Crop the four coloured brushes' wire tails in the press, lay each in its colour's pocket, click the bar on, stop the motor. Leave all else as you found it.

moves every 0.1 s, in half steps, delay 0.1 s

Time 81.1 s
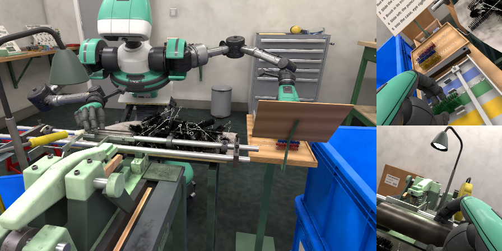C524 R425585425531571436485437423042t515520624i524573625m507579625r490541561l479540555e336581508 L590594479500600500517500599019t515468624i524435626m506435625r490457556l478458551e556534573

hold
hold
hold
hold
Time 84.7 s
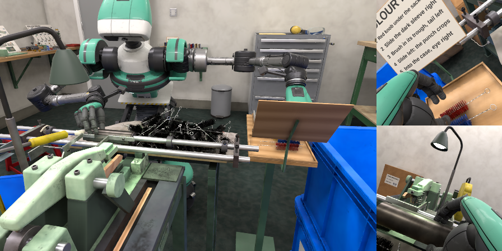C524 R425585425531571436485437423042t515520624i524573625m507579625r490541561l479540555e336581508 L578583428500600500513500599027t515474624i524433626m506432625r490460566l479461559e560546531

hold
hold
hold
hold
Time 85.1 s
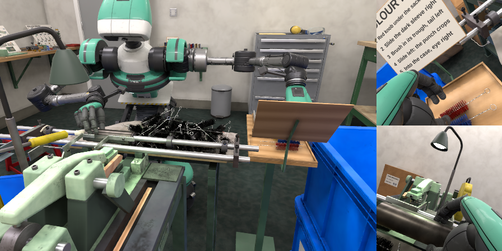C524 R425585425531571436485437423042t515520624i524573625m507579625r490541561l479540555e336581508 L578583428500600500513500599027t515474624i524433626m506432625r490460566l479461559e560546531

hold
hold
hold
hold
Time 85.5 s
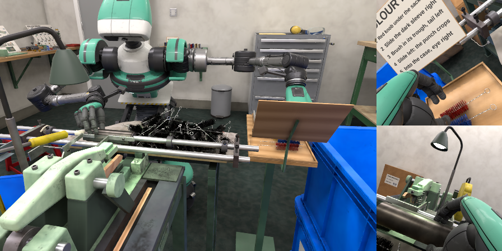C524 R425585425531571436485437423042t515520624i524573625m507579625r490541561l479540555e336581508 L578583428500600500513500599027t515474624i524433626m506432625r490460566l479461559e560546531

hold
hold
hold
hold
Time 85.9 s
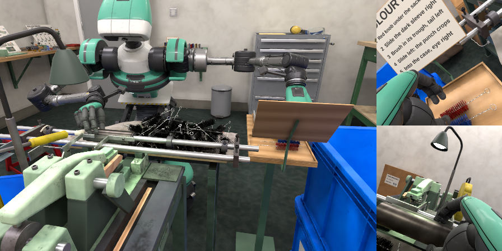C524 R425585425531571436485437423042t515520624i524573625m507579625r490541561l479540555e336581508 L578583428500600500513500599027t515474624i524433626m506432625r490460566l479461559e560546531

hold
hold
hold
hold
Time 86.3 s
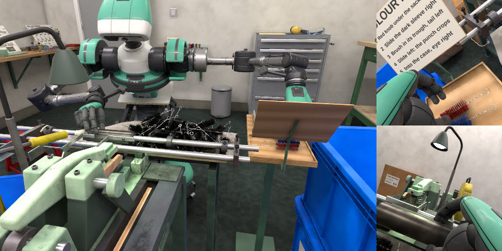C524 R425585425531571436485437423042t515520624i524573625m507579625r490541561l479540555e336581508 L578583428500600500513500599027t515474624i524433626m506432625r490460566l479461559e560546531

hold
hold
hold
hold
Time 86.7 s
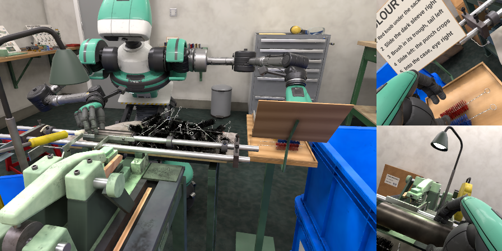C524 R425585425531571436485437423042t515520624i524573625m507579625r490541561l479540555e336581508 L578583428500600500513500599027t515474624i524433626m506432625r490460566l479461559e560546531

hold
hold
hold
hold
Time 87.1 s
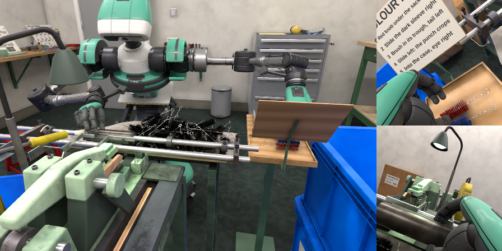C524 R425585425531571436485437423042t515520624i524573625m507579625r490541561l479540555e336581508 L578583428500600500513500599027t515474624i524433626m506432625r490460566l479461559e560546531

hold
hold
hold
hold
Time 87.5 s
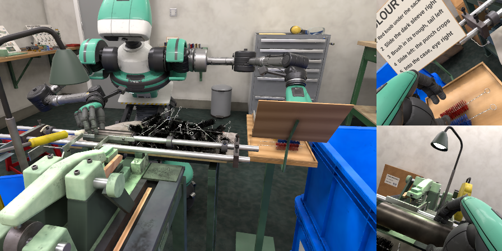C524 R425585425531571436485437423042t515520624i524573625m507579625r490541561l479540555e336581508 L578583428500600500513500599027t515474624i524433626m506432625r490460566l479461559e560546531

hold
hold
hold
hold
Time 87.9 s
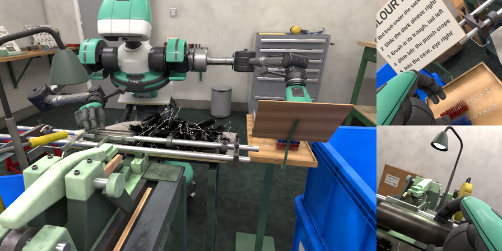C524 R425585425531571436485437423042t515520624i524573625m507579625r490541561l479540555e336581508 L578583428500600500513500599027t515474624i524433626m506432625r490460566l479461559e560546531

hold
hold
hold
hold
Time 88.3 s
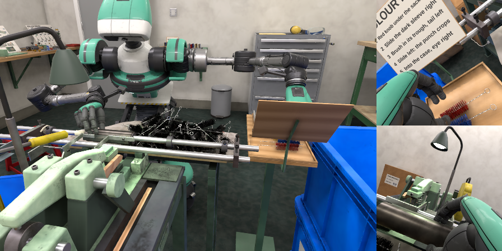C524 R425585425531571436485437423042t515520624i524573625m507579625r490541561l479540555e336581508 L578583428500600500513500599027t515474624i524433626m506432625r490460566l479461559e560546531

hold
hold
hold
hold
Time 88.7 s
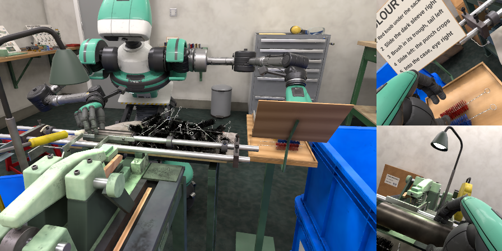C524 R425585425531571436485437423042t515520624i524573625m507579625r490541561l479540555e336581508 L578583428500600500513500599027t515474624i524433626m506432625r490460566l479461559e560546531

hold
hold
hold
hold
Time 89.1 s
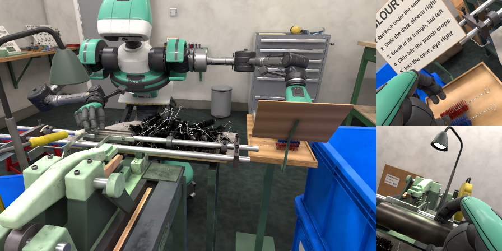C524 R425585425531571436485437423042t515520624i524573625m507579625r490541561l479540555e336581508 L578583428500600500513500599027t515474624i524433626m506432625r490460566l479461559e560546531

hold
hold
L499516490
L498534480
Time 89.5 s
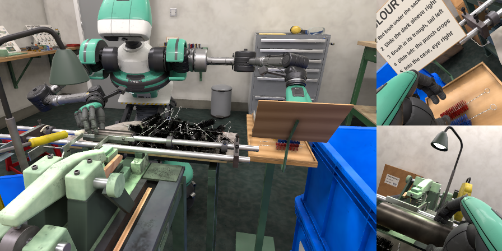C524 R425585425531571436485437423042t515520624i524573625m507579625r490541561l479540555e336581508 L578583428500600500513500599027t515474624i524433626m506432625r490460566l479461559e560546531

L497542482
L500538488499500502500
L500534496
L499530497
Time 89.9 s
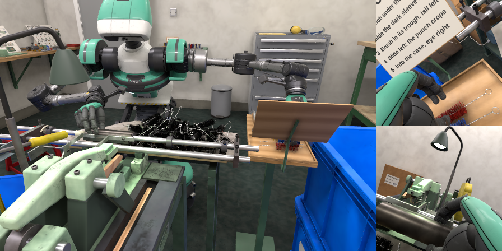C524 R425585425531571436485437423042t515520624i524573625m507579625r490541561l479540555e336581508 L578590425500600500513500599027t515474624i524433626m506432625r490460566l479461559e560548528

L498524499
L498522499
hold
L500514496t501496500
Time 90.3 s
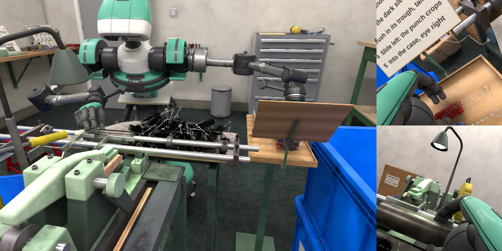C524 R425585425531571436485438423042t515520624i524573625m507579625r490541561l479540555e336581508 L578594425500600500513500599031t514478624i524433626m506432625r490460566l479461559e560548528

Lt501493500
hold
Lt500499500
L500498500
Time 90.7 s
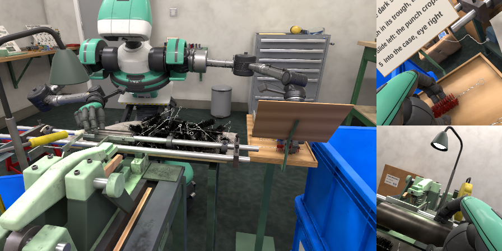C524 R425585425531571436485437423042t515520624i524573625m507579625r490541561l479540555e336581508 L578596425500600500513500599026t516473624i524433626m506432625r490460566l479461559e559549528

L500500500
L502498501
hold
hold
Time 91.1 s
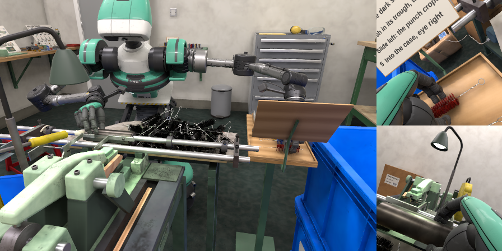C524 R425585425531571436485437423042t515520624i524573625m507579625r490541561l479540555e336581508 L578596425500600500513500599027t515474624i524433626m506432625r490460566l479461559e560549528

hold
hold
hold
hold
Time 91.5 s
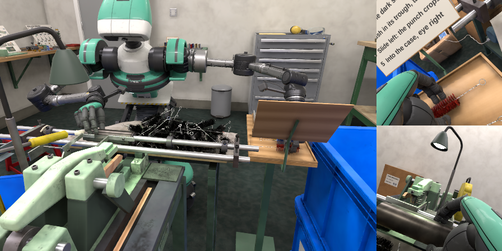C524 R425585425531571436485437423042t515520624i524573625m507579625r490541561l479540555e336581508 L579596425500600500513500599027t515474624i524433626m506432625r490460566l479461559e560549528

hold
hold
hold
Lt500498500i500503500m500503500
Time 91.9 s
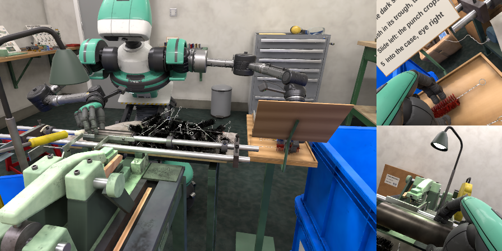C524 R425585425531571436485437423042t515520624i524573625m507579625r490541561l479540555e336581508 L579596425500600500513500599027t515474624i524433626m506432625r490460566l479461559e560549528

Lt500495500i500506500m500505500
Li500506500m500505500
Lt500495500i500506500m500505500
Lt500497499i500502499m500501499
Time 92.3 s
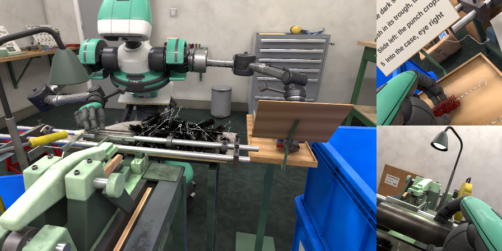C524 R425585425531571436485437423042t515520624i524573625m507579625r490541561l479540555e336581508 L579596425500600500513500599021t515472625i524436626m506436626r490460566l479461559e560549528

Lt500492497i499504498m500503498r500500498l500500499
Lt501487496i499505497m500504497r500500497l501500497
Lm500505498
L498498499r500500497
